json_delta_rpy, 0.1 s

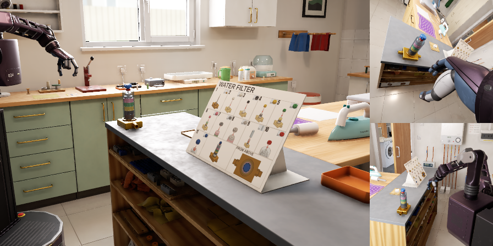R 457 -110 270, 0 0 -100, 100 0 0, 52, tips 13 7 104, 20 72 105, 5 71 105, -9 34 56, -18 33 51. Base. Camera 1188 -1585 419, -13 96 -24, 99 13 -1

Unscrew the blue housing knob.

{"arm": {"position": {"x": -1.3, "y": 0.2, "z": 0.6}}, "base": {"forward": 3.0, "left": -0.9, "turn_left": 0.2}}
